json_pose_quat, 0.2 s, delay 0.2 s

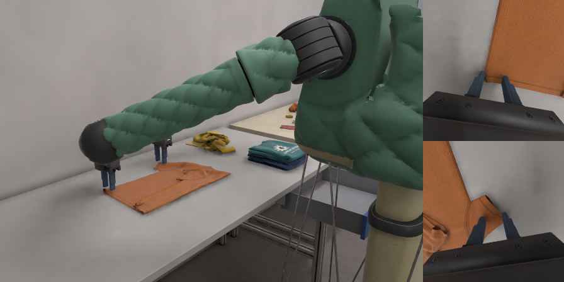R 914 -44 835, 0 0 -100, 100 -7 0, 36. L 871 273 828, 0 0 -100, -100 6 0, 38. Base. Camera -353 1113 1473, 61 -73 -31, -77 -64 0
{"right": {"position": [0.914, -0.044, 0.835], "rotation": [0.002, -0.731, -0.682, 0.001], "gripper": 0.036}, "left": {"position": [0.871, 0.273, 0.828], "rotation": [0.001, -0.686, 0.728, 0.000], "gripper": 0.038}, "base": [0.000, 0.000, 0.000]}

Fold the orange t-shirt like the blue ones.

{"right": {"position": [0.914, -0.043, 0.818], "rotation": [0.001, -0.731, -0.682, 0.001]}, "left": {"position": [0.872, 0.273, 0.819]}}
